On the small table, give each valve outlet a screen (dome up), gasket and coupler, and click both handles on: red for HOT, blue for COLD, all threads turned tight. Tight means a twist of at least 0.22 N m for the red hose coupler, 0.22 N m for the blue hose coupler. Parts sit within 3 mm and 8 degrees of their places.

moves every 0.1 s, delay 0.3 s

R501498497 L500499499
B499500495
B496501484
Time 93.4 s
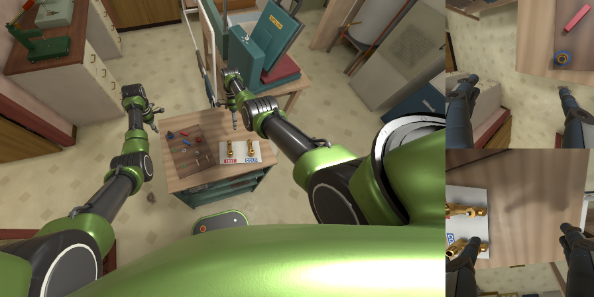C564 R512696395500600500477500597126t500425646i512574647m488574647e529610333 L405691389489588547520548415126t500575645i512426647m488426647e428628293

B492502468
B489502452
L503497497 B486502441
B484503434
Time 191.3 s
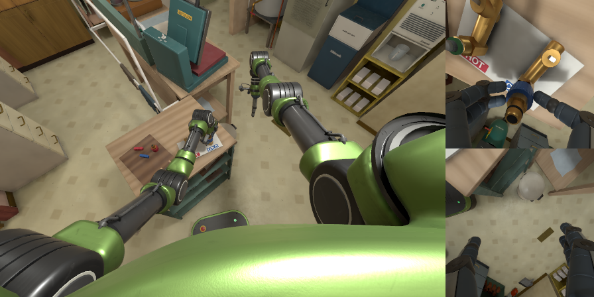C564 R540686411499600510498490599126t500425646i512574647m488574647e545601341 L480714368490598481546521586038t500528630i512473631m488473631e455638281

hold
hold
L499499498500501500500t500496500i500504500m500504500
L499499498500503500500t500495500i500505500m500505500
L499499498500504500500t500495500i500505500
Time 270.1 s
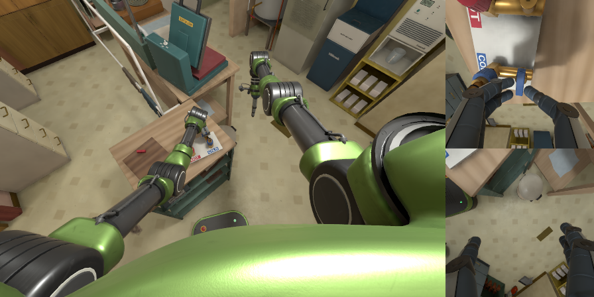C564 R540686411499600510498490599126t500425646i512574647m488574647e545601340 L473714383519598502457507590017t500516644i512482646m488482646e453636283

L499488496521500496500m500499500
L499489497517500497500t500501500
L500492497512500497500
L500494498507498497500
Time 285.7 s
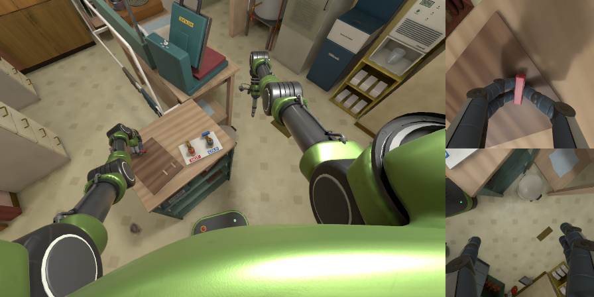C564 R541686411499600510498490599126t500425646i512574647m488574647e545601341 L377730359502598479493521597007t500511643i512487646m488487646e413629286

hold
L501493498
L502487499501501500500
L508482499501505499500
L515480499502510498500
L520482501503516497500
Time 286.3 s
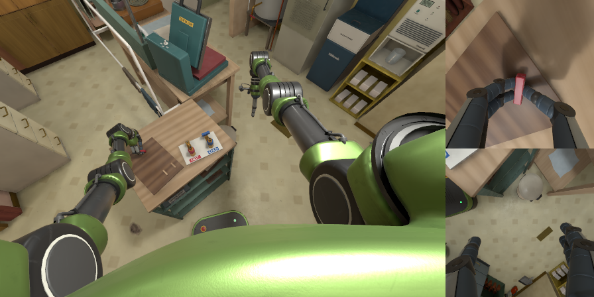C564 R541686411499600510498490599126t500425646i512574647m488574647e545601341 L377729359502598479493521598007t500511643i512487646m488487646e414631285

L523485501503521497500
L524488502504524497500
L524490502504525496500
L524491502504525496500
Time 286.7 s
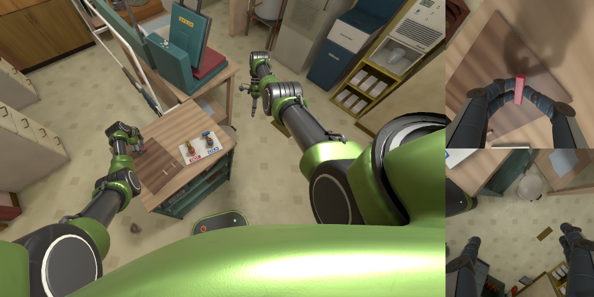C564 R541686411499600510498490599126t500425646i512574647m488574647e545601341 L382723359501598481507518598007t500511643i512487646m488487646e417635280

L524492502504525497500
L524493502503526497500t500469481i500529484m500528485
L523493501503526497500
L522493502503526497500
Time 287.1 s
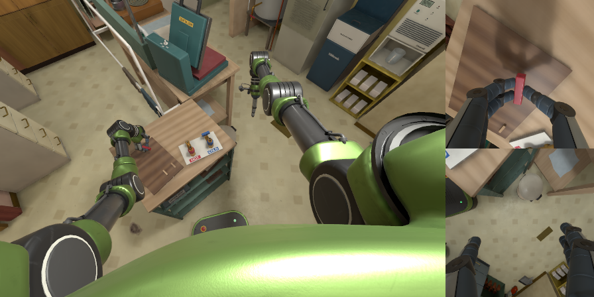C564 R541686411499600510498490599126t500425646i512574647m488574647e545601341 L389721360500599485534514593007t500511643i512487646m488487646e420638277

L522494502504525498500
L521494502504525498500
L521495501503525498500
L521494501503526498500
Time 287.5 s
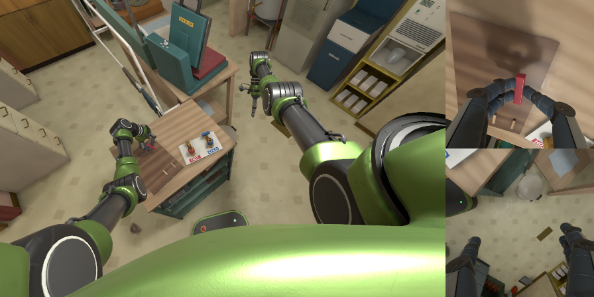C564 R541686411499600510498490599126t500425646i512574647m488574647e545601341 L396719361499599489560510580007t500511643i512487646m488487646e421638277

L521495501503526499500
L521495502503526499500
L521495502503525499500
L521495502503525500500
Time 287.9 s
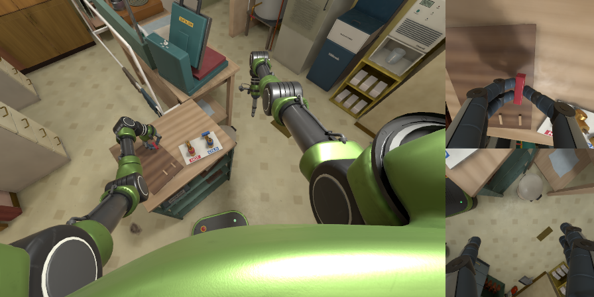C564 R541686411499600510498490599126t500425646i512574647m488574647e545601341 L403717362498600493580506560007t500511643i512487646m488487646e423638278

L520495501503525500500
L520495501503526500500
L520495501502526500500
L520495501502526500500
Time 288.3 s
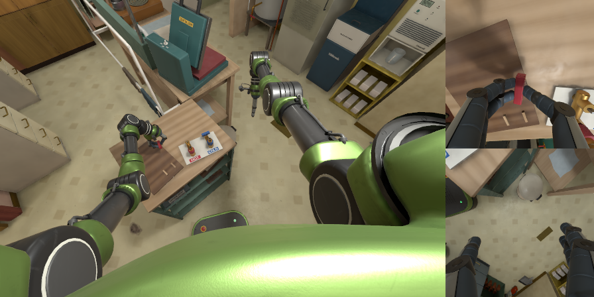C564 R541686411499600510498490599126t500425646i512574647m488574647e545601341 L409716363496600497593504536007t500511643i512487646m488487646e424637279

L521495501502526501500
L521495501502525501500
L521496501502525502500
L521496501502525502500
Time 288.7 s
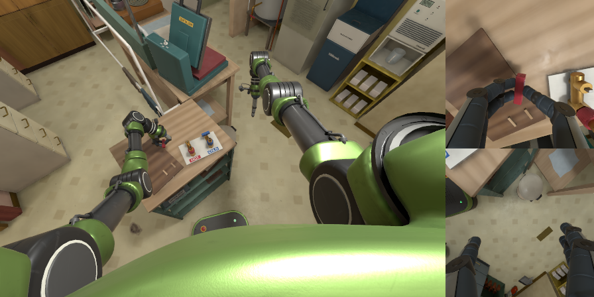C564 R541686411499600510498490599126t500425646i512574647m488574647e545601341 L416715364496600501600504508007t500511643i512487646m488487646e426636282

L521496501502526502500
L521495501502526502500
L521495501502526502500
L522495502502525503500
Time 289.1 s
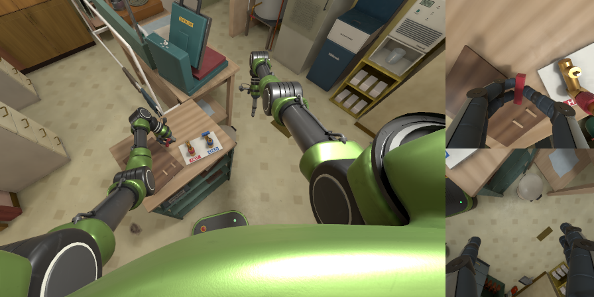C564 R541686411499600510498490599126t500425646i512574647m488574647e545601341 L422714365494600505598507480007t500511643i512487646m488487646e429636284

L522496502502525503500t500470482
L522496502502525504500
L523496502502526504500
L524496502501526504500
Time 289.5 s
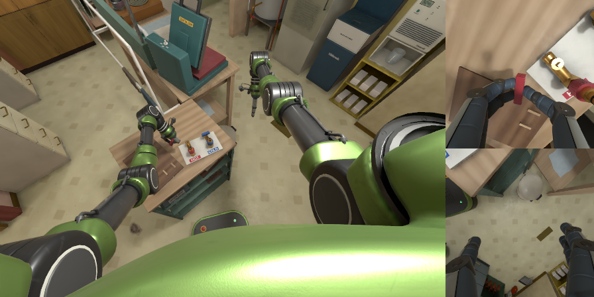C564 R541686411499600510498490599126t500425646i512574647m488574647e545601341 L429713366493599509588510454007t500511643i512487646m488487646e432635286

L525496502501526504500
L525497501501525504500
L526498501501525504500
L526500502501522504500
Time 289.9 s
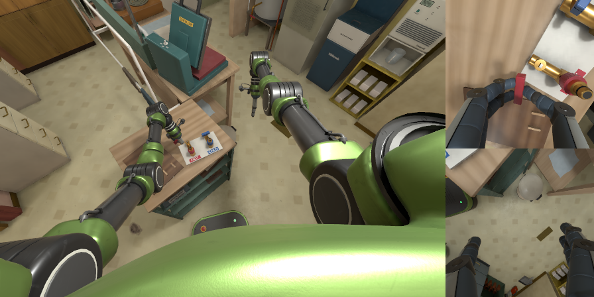C564 R541686411499600510498490599126t500425646i512574647m488574647e545601341 L436712367492599513571515431007t500512643i512487646m488487646e437634288

L524503502501519504500
L517505501501513503500
L510507500
L504507499
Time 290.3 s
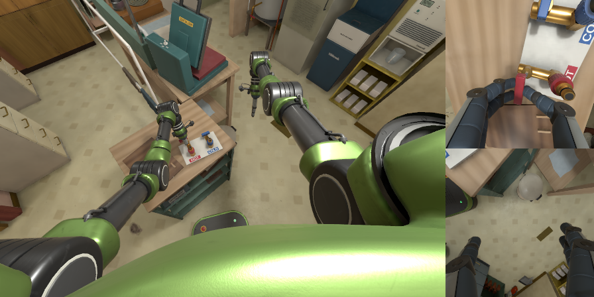C564 R540686411499600510498490599126t500425646i512574647m488574647e545601341 L444712368491598516551518416007t500512643i512487646m488487646e441633290

L501505498
hold
Li500530483m500529484
hold
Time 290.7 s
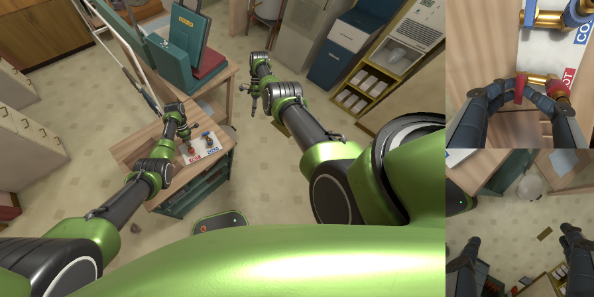C564 R540686411499600510498490599126t500425646i512574647m488574647e545601341 L447714368490598517545519413007t500512643i512487646m488487646e443632291

hold
hold
L499499499
L498500499
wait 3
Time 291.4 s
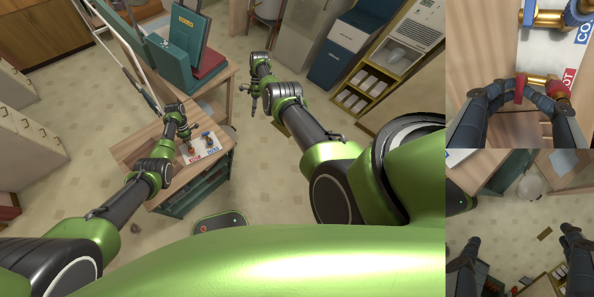C564 R540686411499600510498490599126t500425646i512574647m488574647e545601341 L447715368491598517545519413007t500512643i512488646m488487646e443631291

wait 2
L499500499499500499500
L499501499498499498500
L499502499497499498500
L499503499
L499504499t500471483
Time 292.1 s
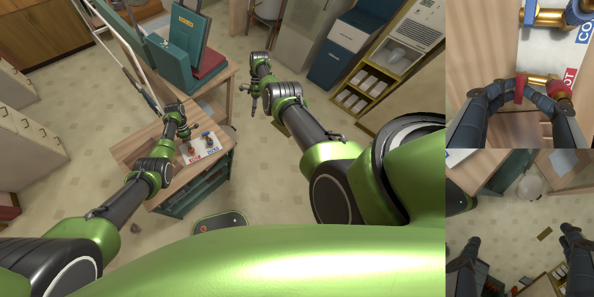C564 R540686411499600510498490599126t500425646i512574647m488574647e545601341 L447715369491598516546519413007t500512643i512488646m488487646e443630292

L499505498
L500505497
L500505498
L500506498
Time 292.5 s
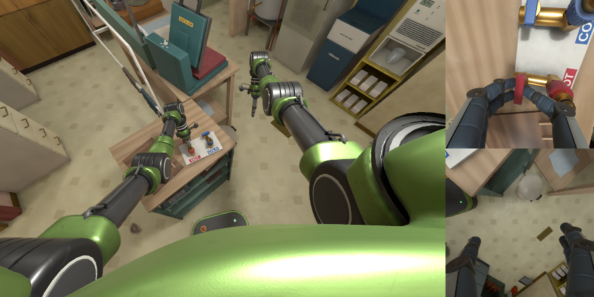C564 R541686411499600510498490599126t500425646i512574647m488574647e545601340 L447717369492599514546516413007t500512643i512488646m488487645e442628295

L500507498
L500508497
L500508497
L500499498501500501500
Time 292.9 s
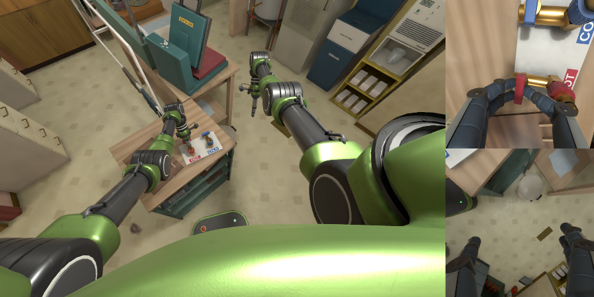C564 R540686411499600510498490599126t500425646i512574647m488574647e545601341 L447718369493599513546515413007t500512644i512488646m488488645e442626297

hold
hold
hold
hold
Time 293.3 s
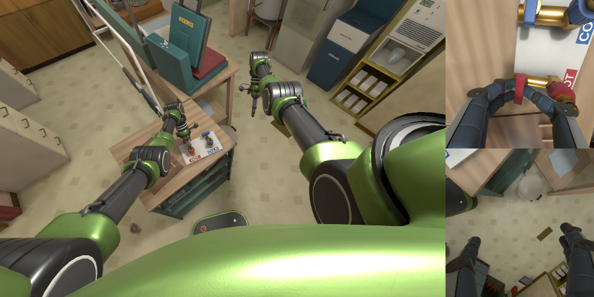C564 R540686411499600510498490599126t500425646i512574647m488574647e545601341 L447718369493599512547514413007t500512644i512488646m488488645e442625298

hold
L500499497t500467478i500527485m500526486
hold
L500499496
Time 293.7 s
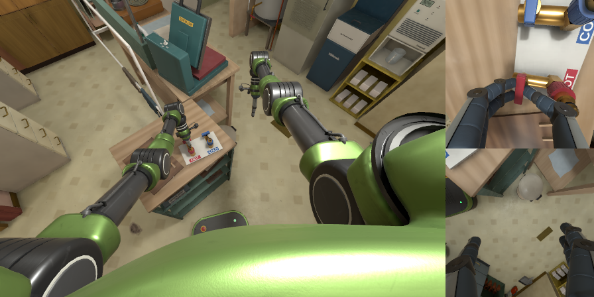C564 R541686411499600510498490599126t500425646i512574647m488574647e545601341 L447718369493599513546515413007t500512644i512488646m488488645e442626297

hold
L500501496
L500502497
L500504497
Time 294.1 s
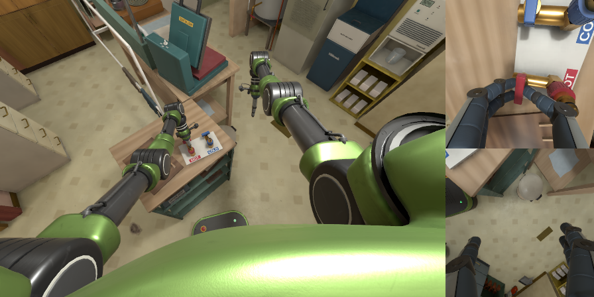C564 R541686411499600510498490599126t500425646i512574647m488574647e545601340 L447718369493599513546515413007t500512644i512488646m488487645e442627296

L500505497
L500506497
L500499498500500500500
hold
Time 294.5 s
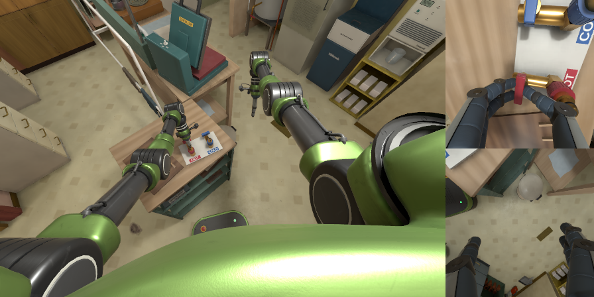C564 R541686411499600510498490599126t500425646i512574647m488574647e545601341 L447718369493599513546515413007t500512643i512488646m488487645e442626297

hold
hold
hold
hold
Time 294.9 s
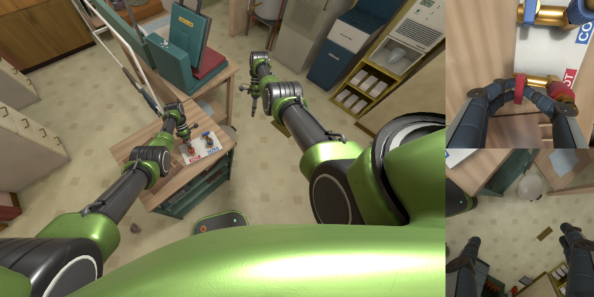C564 R541686411499600510498490599126t500425646i512574647m488574647e545601341 L447718369493599511546513412007t500512643i512488646m488487646e442625298

hold
hold
hold
hold
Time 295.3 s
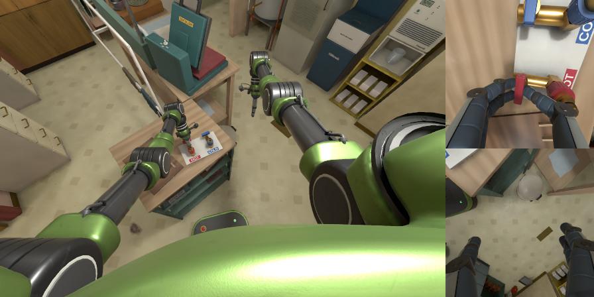C564 R541686411499600510498490599126t500425646i512574647m488574647e545601340 L447718369493599512546514412007t500512643i512488646m488487646e442625297

L500501498
L500502498
L500503497
L500504497
L500506497
L500507497
L500499498500500500500
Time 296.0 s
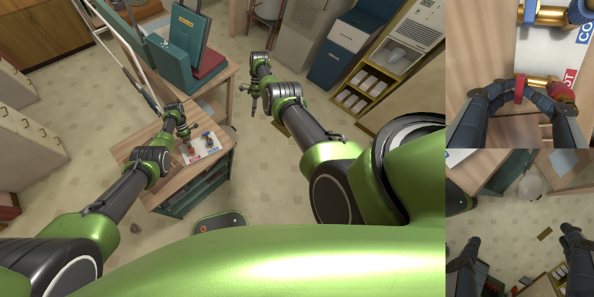C564 R541686411499600510498490599126t500425646i512574647m488574647e545601341 L447718369493599512546513412007t500512643i512488646m488487646e442624299

hold
hold
hold
hold
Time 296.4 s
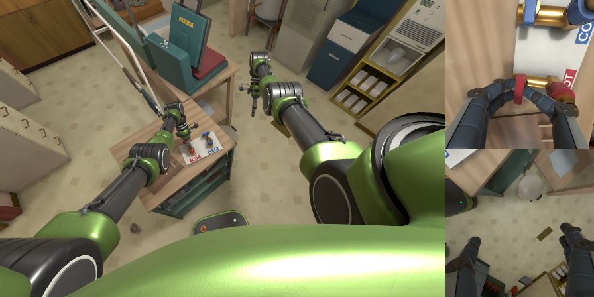C564 R540686411499600510498490599126t500425646i512574647m488574647e545601341 L447718369494599511546512412007t500512643i512488646m488487646e442623300

hold
hold
L500500498
L499501498
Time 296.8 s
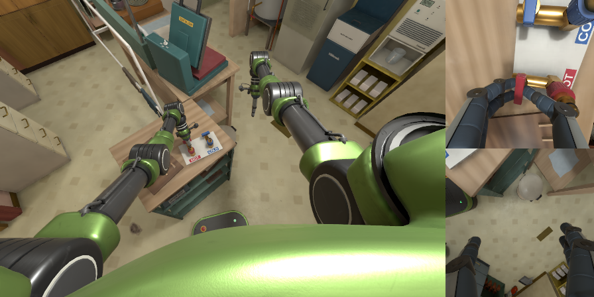C564 R541686411499600510498490599126t500425646i512574647m488574647e545601341 L447718369494599511546512412007t500512643i512488646m488487646e442624299

L499502498
hold
L499501498
L500500498
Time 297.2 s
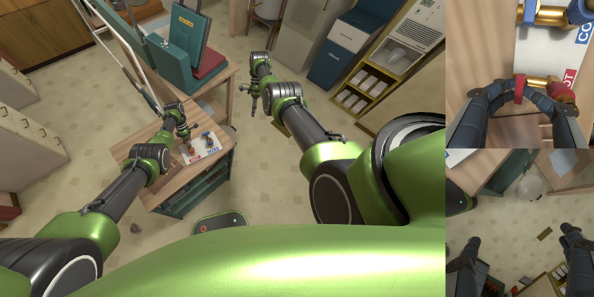C564 R541686411499600510498490599126t500425646i512574647m488574647e545601341 L447718369494599511546512412007t500512643i512488646m488487645e442623300

L499499498
hold
L499498498
L500497498
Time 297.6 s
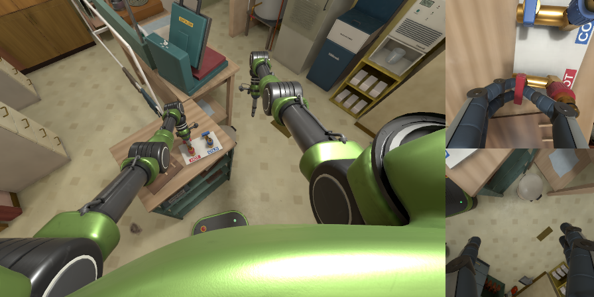C564 R540686411499600510498490599126t500425646i512574647m488574647e545601341 L447718369494599511546512412007t500512643i512488646m488487646e442623300

L500498499
L500500499
L500501499
L500502499
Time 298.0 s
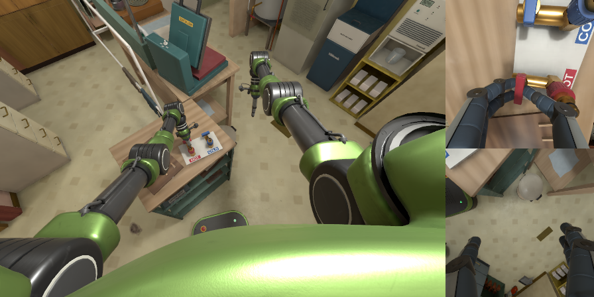C564 R540686411499600510498490599126t500425646i512574647m488574647e545601341 L447718369494599511546512412007t500512643i512488646m488487646e442624299

L500501499
L500500499
L500499498
hold
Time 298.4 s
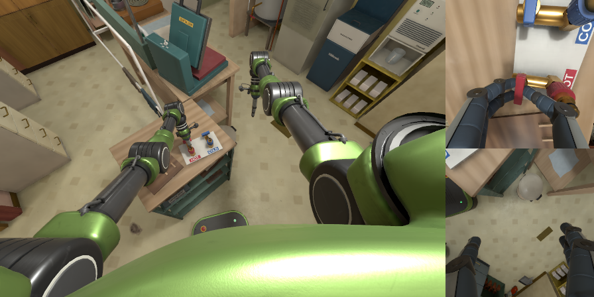C564 R540686412499600510498490599126t500425646i512574647m488574647e545601341 L447718370494599511546512412007t500512643i512488646m488487645e442622301

L500500497
hold
L500501497
L500502497
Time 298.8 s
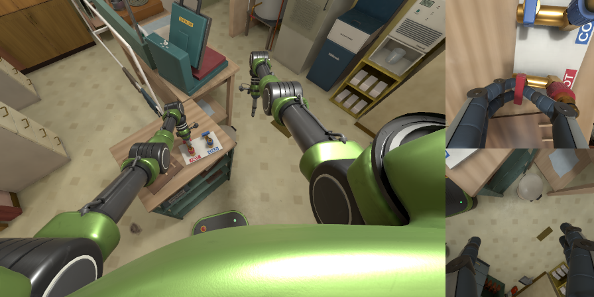C564 R540686411499600510498490599126t500425646i512574647m488574647e545601341 L447718369494599511546512412007t500512643i512488646m488487645e442623300

L500501497
L500500496
L500500495
L499499496
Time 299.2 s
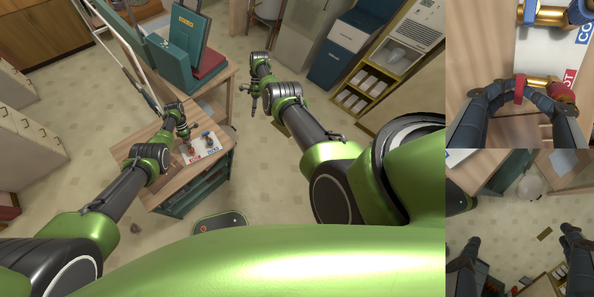C564 R541686411499600510498490599126t500425646i512574647m488574647e545601341 L447718369494599511546512412007t500512643i512488646m488487645e442623300

L499498496
L499499497
L499501497
L499502498
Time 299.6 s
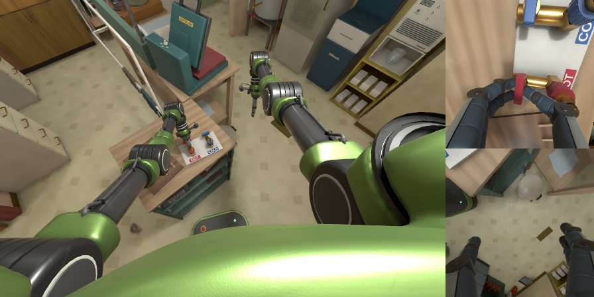C564 R541686411499600510498490599126t500425646i512574647m488574647e545601340 L447718369494599511546512412007t500512643i512488646m488487646e442624298

hold
L499503497
L499502497
hold
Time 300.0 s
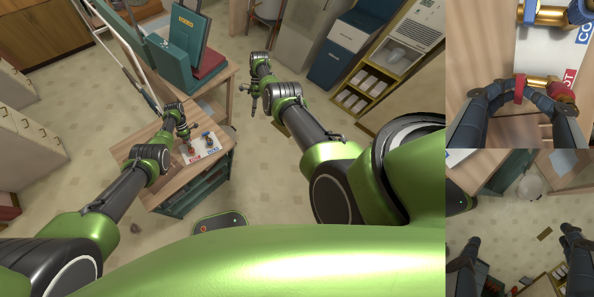C564 R540686411499600510498490599126t500425646i512574647m488574647e545601341 L447718369494599511546512412007t500512643i512488646m488487646e442623300

L499501498
hold
hold
hold
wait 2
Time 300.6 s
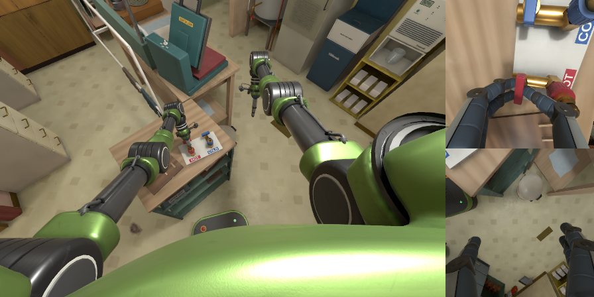C564 R540686411499600510498490599126t500425646i512574647m488574647e545601341 L447718369494599510546512412007t500512643i512488646m488487646e442622301

hold
L498500498
L498499498
hold
L498500498
L499501498
L499502499
L498502499
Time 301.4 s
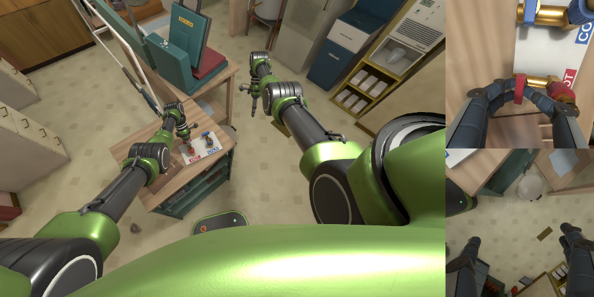C564 R540686411499600510498490599126t500425646i512574647m488574647e545601341 L446718369494599510546512412007t500512643i512488646m488487646e442623300

L498500499
L499500499
hold
hold
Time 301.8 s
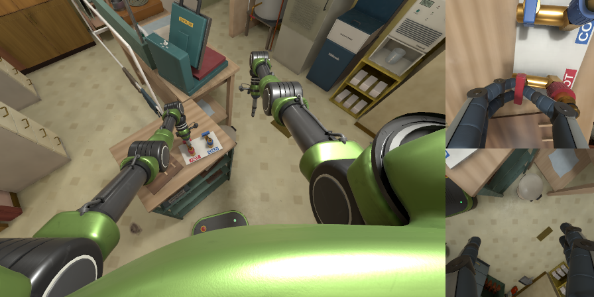C564 R540686411499600510498490599126t500425646i512574647m488574647e545601341 L446718370494599510546512412007t500512643i512488646m488487646e442622302

hold
L499501499
L499500499
L500499500
hold
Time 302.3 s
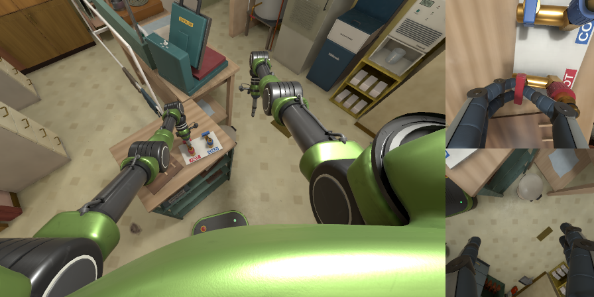C564 R540686411499600510498490599126t500425646i512574647m488574647e545601341 L447718369494599510546512412007t500512643i512488646m488487645e442622301

L500499499
L500500499
L500501499
hold
L500500499
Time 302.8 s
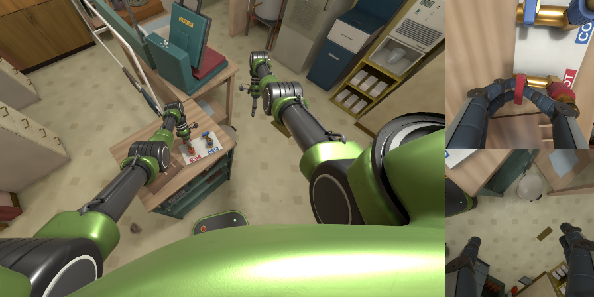C564 R540686411499600510498490599126t500425646i512574647m488574647e545601341 L447718369494599511546512412007t500512643i512488646m488487645e442622301

L501499499
hold
L500500499
L500501498
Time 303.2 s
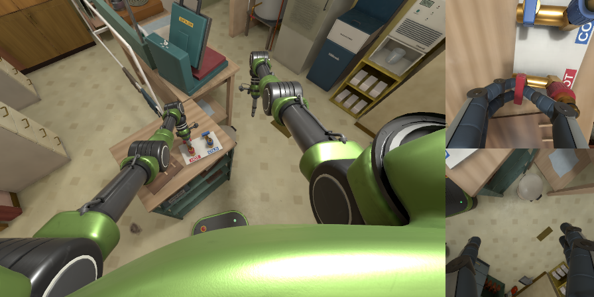C564 R540686411499600510498490599126t500425646i512574647m488574647e545601341 L447718369494599510546512412007t500512643i512488646m488487645e442622301

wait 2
L501501498
L502500498
L503499498
L503498497
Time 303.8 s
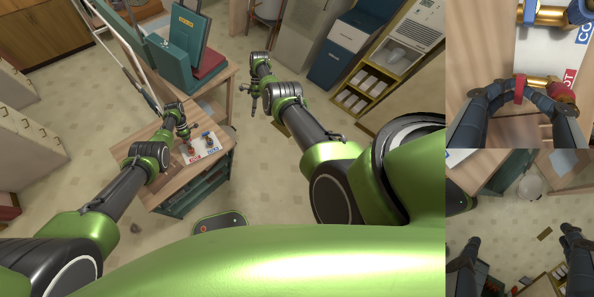C564 R540686411499600510498490599126t500425646i512574647m488574647e545601341 L447718369494599510546512412007t500512643i512488646m488487645e442622301

L500499496
hold
L499500497
L500501497
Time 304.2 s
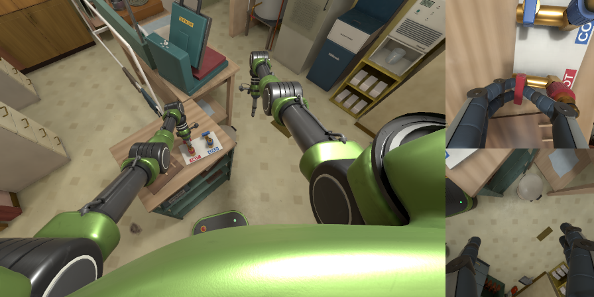C564 R541686411499600510498490599126t500425646i512574647m488574647e545601340 L447718369494599511546512412007t500512643i512488646m488487646e443623300

L499502497
L500502497
L501502497
L502501495
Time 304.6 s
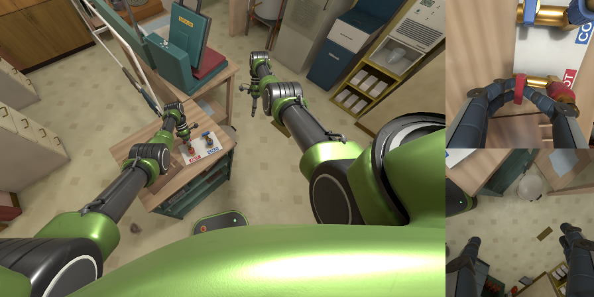C564 R541686411499600510498490599126t500425646i512574647m488574647e545601340 L447718369494599510546512412007t500512643i512488646m488487646e442623300

L500500496
L498500497
hold
L498501497
